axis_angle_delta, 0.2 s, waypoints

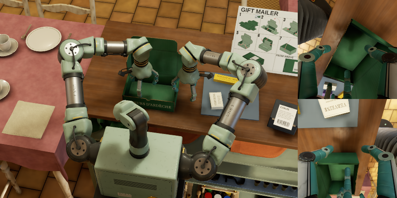R 485 -119 115, 0 0 -100, -87 50 0, 80, tips 0 -48 147, 41 24 147, -41 24 147. L 478 82 121, 0 0 -100, 51 86 0, 94, tips 0 56 147, 47 -27 147, -47 -27 147. Base. Camera -684 -191 1555, 60 13 -79, 18 -98 -3

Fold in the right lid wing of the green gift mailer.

right position: 0.1 0.1 -0.1; rotation: -0.64 0.49 0.59 0.2; gripper: 7.9; thumb: 0.0 0.0 0.0; index: 0.0 0.0 0.1; middle: 0.0 0.0 0.0
left position: 4.4 -0.9 -3.3; rotation: -0.37 -0.18 0.91 0.7; gripper: 9.9; thumb: 0.0 0.2 0.0; index: 0.3 -0.2 0.0; middle: -0.3 -0.2 0.0
base: 0.0 0.0 0.0
